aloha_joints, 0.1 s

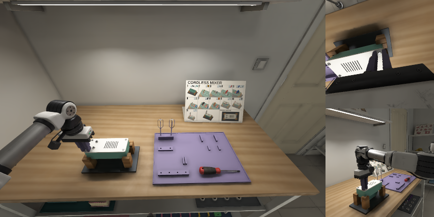R joints -81 94 83 104 85 96 170, 673 240 142, 0 0 -100, 23 97 0, 14. Torso joints 671. Base. Camera 254 -21 627, 78 -19 -60, -24 -97 0
[-1.413, 1.632, 1.457, 1.814, 1.485, 1.670, 2.969, 0.13, 0.671, 0.000, 0.000, 0.000]

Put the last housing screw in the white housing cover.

[-1.412, 1.633, 1.457, 1.812, 1.484, 1.669, 2.951, 0.21, 0.671, 0.000, 0.000, 0.000]
